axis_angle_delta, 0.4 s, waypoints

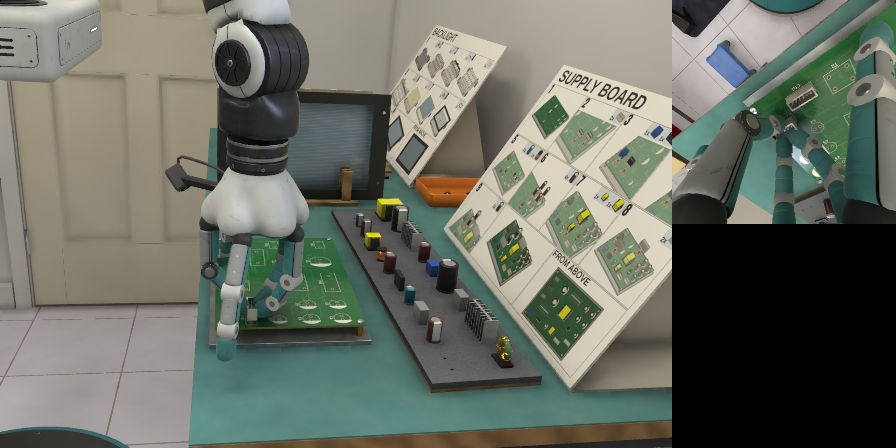R 399 -300 41, -1 1 -100, 100 1 -1, 6, tips 0 -11 146, 100 -33 140, 7 9 146, -6 9 145, -89 -29 145. Base. Camera 366 -926 376, 17 92 -36, 99 -16 7

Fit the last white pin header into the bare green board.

position: 0.0 0.0 -0.5; gripper: 0.0; thumb: 0.0 2.0 -1.4; index: 0.0 0.0 0.0; middle: -0.8 -1.6 -1.1; ring: 0.9 -1.4 -1.2; little: 0.0 0.0 0.0
base: 0.0 0.0 0.0
